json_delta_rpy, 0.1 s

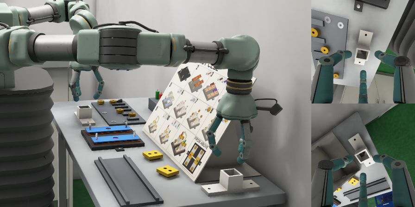R 582 -497 99, 0 0 -100, -86 -51 0, 56, tips 0 -36 146, 32 18 147, -31 18 147. L 346 137 90, 0 0 -100, -73 -68 0, 64, tips 0 40 147, 34 -20 147, -34 -20 147. Base. Camera 10 -1537 535, 32 91 -27, 95 -32 4

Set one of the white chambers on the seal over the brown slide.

{"left": {"position": {"x": -0.2, "y": -0.2, "z": -9.1}}}
